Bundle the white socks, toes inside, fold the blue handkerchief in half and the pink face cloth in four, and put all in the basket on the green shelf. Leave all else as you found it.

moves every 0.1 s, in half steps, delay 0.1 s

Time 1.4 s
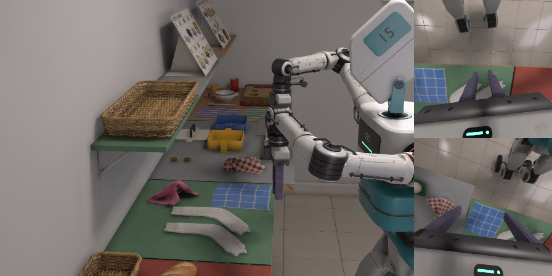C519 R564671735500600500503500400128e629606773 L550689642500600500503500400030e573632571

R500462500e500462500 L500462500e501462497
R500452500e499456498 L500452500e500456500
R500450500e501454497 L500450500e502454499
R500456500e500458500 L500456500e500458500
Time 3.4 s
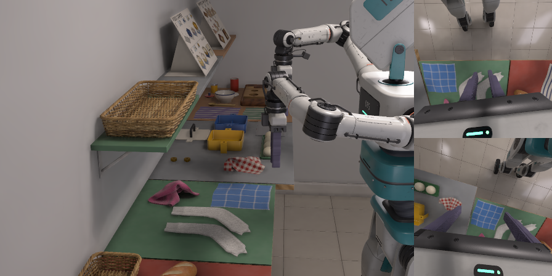C519 R567646741500600500496500400128e633581775 L546664649500600500496500400030e563607577

R499502503 B526499437
R503500501 L501500502 B528498432
B528498432
B526498435
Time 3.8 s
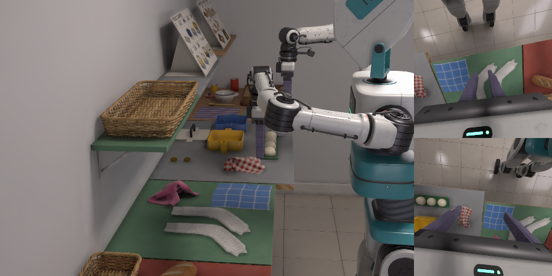C519 R575646758500600500476500403128e647582778 L537664673500600500477500403030e539607599

B523499443
B519499455
B513500469
R499500498 B506500485
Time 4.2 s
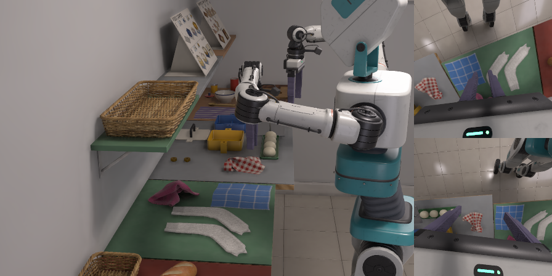C519 R583646769500600500463500407128e658582779 L533664690500600500463500407030e525606617

R499498496 L501498496 B505500503
L501498496 B512500523
R496500499 B524501540
L492504501 B532501553
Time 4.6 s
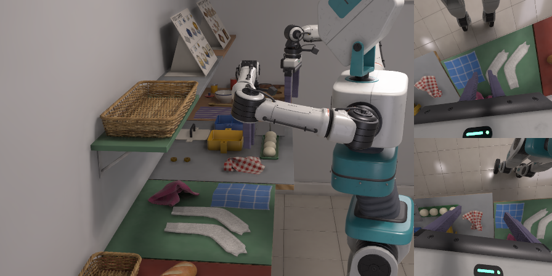C519 R572646768499600500468500405128e645581782 L526663686500600500468500405030e522606612

R492502501 B536502558
L499500498 B534502555
B527501545
B517500529
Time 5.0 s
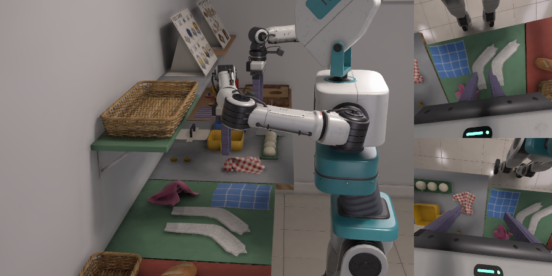C519 R538646760500600500484500401128e610581786 L507664672501600500484500401030e516607598

R505500503 L505498503
R508500504
R507498502 L505498503
hold
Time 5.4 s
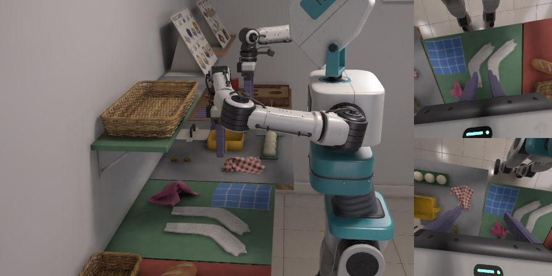C519 R536646760500600500486500401128e606581786 L507664671500600500486500401030e516607597

hold
hold
hold
hold
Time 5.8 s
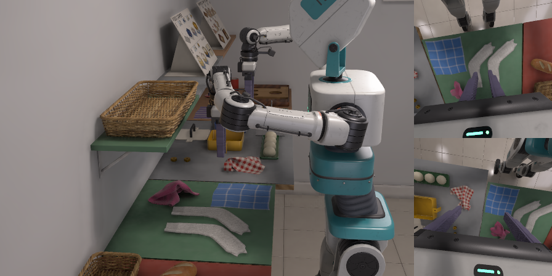C519 R536646759500600500486500401128e606581786 L506664671500600500486500401030e516607597

hold
R501502504498504501500
R502502508496508501500
R502504512497512503500e514508504
R502508514495516504500e518508505
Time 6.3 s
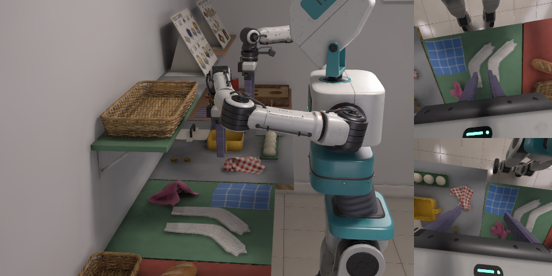C519 R536647761499600498482498402128e608583787 L506664671500600500486500401030e516607597

R503510516493520504500e522516510
R502512518489524506500e525524513
R502518520487526504500e527528512
R502522518485530505500e530532514
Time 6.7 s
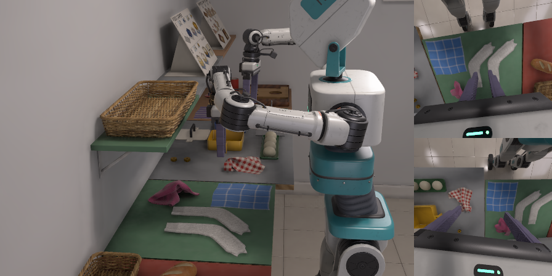C519 R537649764495600492466490406128e614588790 L506664671500600500486500401030e516607597

R500524515485532505500e532538515
R499528511482532504500e526544515
R495534506478532503500e519550515
R491538497476532503500e519554515
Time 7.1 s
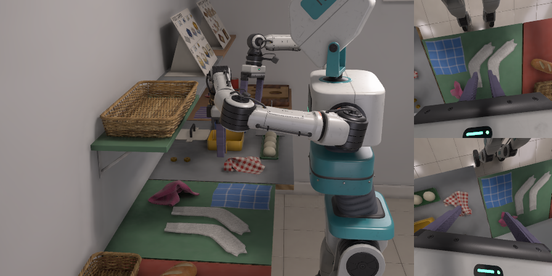C519 R537655767488597480445477419128e619598793 L506664671500600500486500401030e516607597

R488542487475532502500e511558513
R482542476474530498500e502562514
R477542467473528496500e493562513
R472542457473524496500e482558510
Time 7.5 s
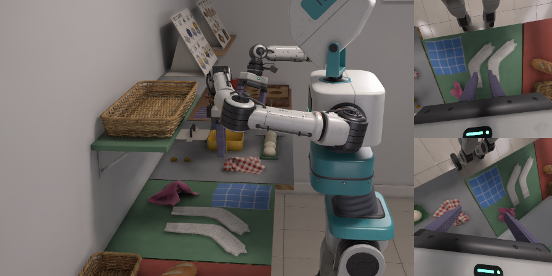C519 R533664764481592465429463441128e620611796 L506664671500600500486500401030e516606597

R468542445473520496500e478558509
R467538437475518493500e468558506
R465532429476514491500e458556505
R465528423478512490500e450546501
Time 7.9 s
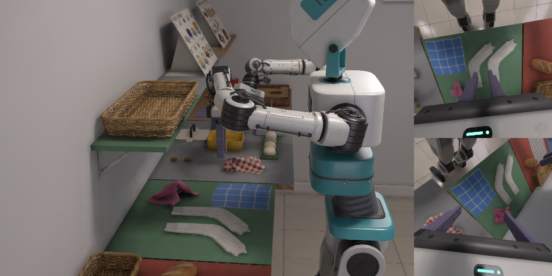C519 R526673751479584450419457460128e613624797 L506664671500600500486500401030e516606597

R466524419482508489500e443526499
R470522417486506488500e440520496
R472518417490504488500e437514493
R479518421494504487500e438508490
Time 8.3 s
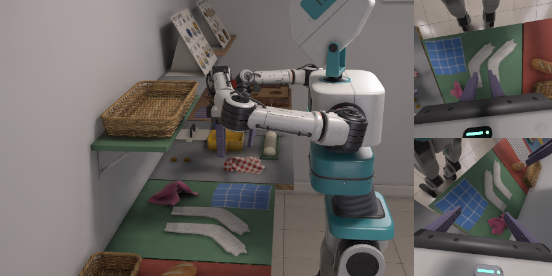C519 R519678733483579441413460471128e600629796 L506664671500600500486500401030e516606597

R481514426496502489500e440496490
R485514433501500489500e439488488
R488512443503502491500e445486486
R493512452505502490500e452482486
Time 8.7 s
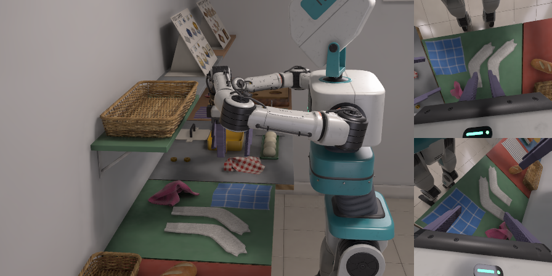C519 R515681718490580440410468472128e586628794 L506664671500600500486500401030e516607597

R496514459508502491500e453478483
R494512468508502493500e460476485
R496512474509502495500e464472486
R496510482509502495500e471476488
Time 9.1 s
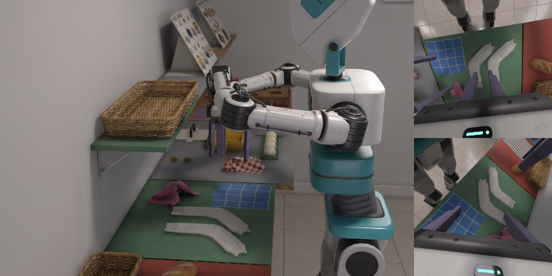C519 R514684709494583445407475472128e577622790 L506664671500600500486500401030e516607597

R496508489507502496500e477476488 Le501496502
R498508492508502498500e482482491
R498506494506502498500e484484490
R499504496504502499500e489484493
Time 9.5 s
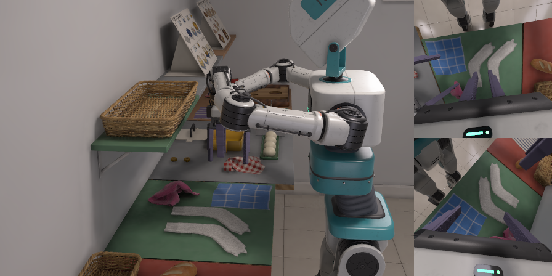C519 R513686707496587450406479472128e573618788 L506664671500600500486500401030e516606597

hold
R500500500502500499500
hold
hold
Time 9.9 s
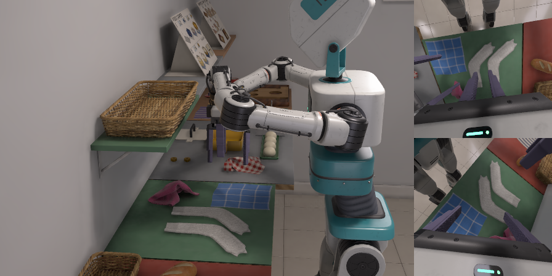C519 R513686706496587452406481473128e572617788 L506664671500600500486500401030e516606597

R496518487495506497500 L503516497502520499500
R493538473491514492500 L508532493501544497500
R489550466490518488500 L511544488503560497500
R486552462488520489500 L513550488503570497500
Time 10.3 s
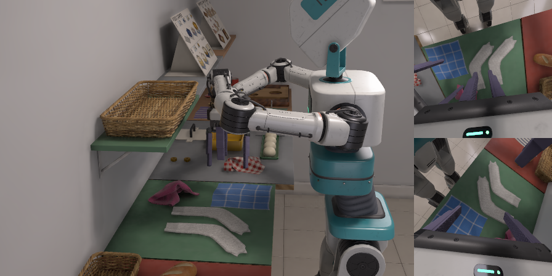C519 R512692702496586448403484480128e569620786 L508668670501600501465501406030e515611595

R486556456488522487500 L515554487505574496500
R480560456488522487460 L515554487505576496500
R463556463488520489460 L512554486505576496500e501534477
R448548475489516491460 L513554488506576498500e500528481
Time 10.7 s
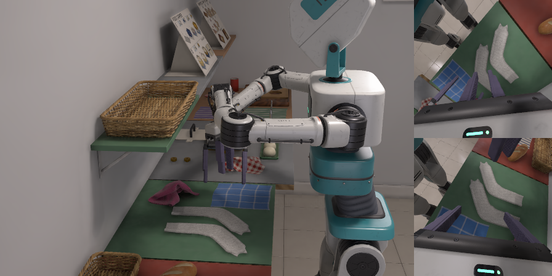C519 R508704693496581441400492496128e562628781 L511680667505600503420506440030e515619590

R436538484491514492460 L515554487508576498500
R431532493494510494460 L517554486508576498500
R426522498497506497460 L512552486508576499500
R424516505497504499469 L513552488510576499500
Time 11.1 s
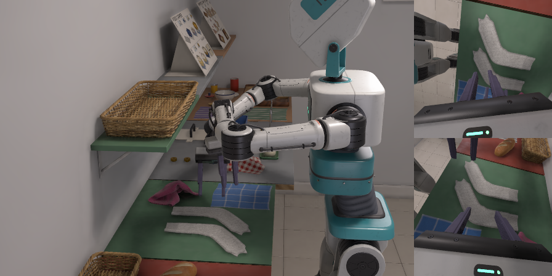C519 R493713691495577437400498505051e554636772 L514692664509600504401509493030e516627586

R423512510497504499500 L515554487510574499500
R425512509 L515554487511574501500e507524483
R439512505500502500500 L513554488513576500500e507520483
R452512501 L514552485513576500500
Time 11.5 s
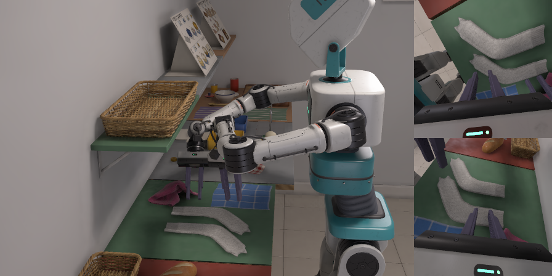C519 R477715692495576436400500507030e546640760 L517704661512599506413507549030e518633582

R468516498 L515550487511572503500
R481516493500502500500 L512548490511564503500
R492510494 L509542495509542501500
L508536498504520501500
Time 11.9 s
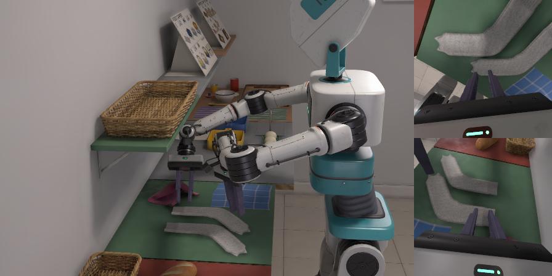C519 R471718691495576436400500508030e543643754 L519715659515599508447501585030e519639579

L504520501
L500506500500502500500
hold
L500500500
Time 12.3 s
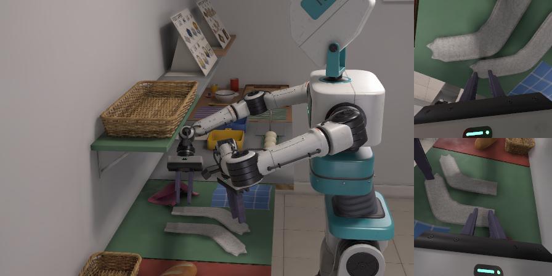C519 R471718691495576436400500508030e543643754 L520718658515598508452500588030e520640579

R498502501 L500504500
R498518501 L501522502
R498534501501502502500 L501540502
R498538501 L500542500
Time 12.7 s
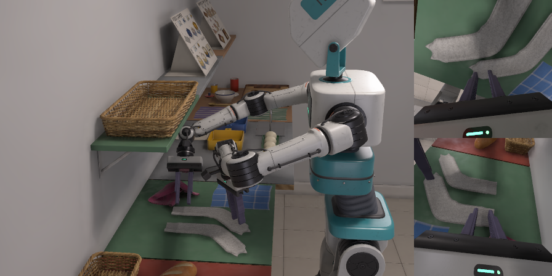C519 R471721691495576436400500508030e543645753 L520722659515598508452500588030e520642580

R500530500502500499470 L500532500500500500470
R499516498 L500516500
L499508496
R501508497
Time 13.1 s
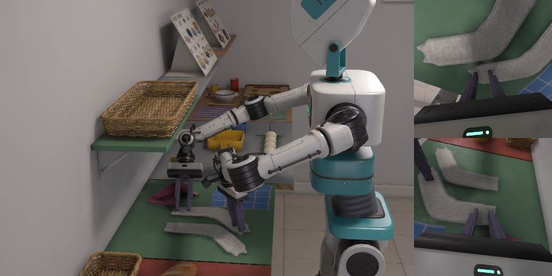C519 R471725691494577436400500508012e543647750 L520726659515598509452500588012e521644581

L497508497
R499508498 L496508495
hold
L496508495
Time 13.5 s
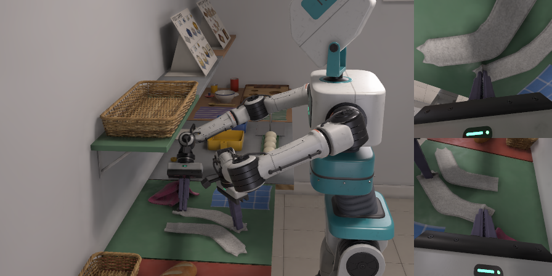C519 R470725690494577436400500508003e542647750 L520726659515598509452499588003e521644581

R502508499
hold
hold
R503474501500500500500 L499472492
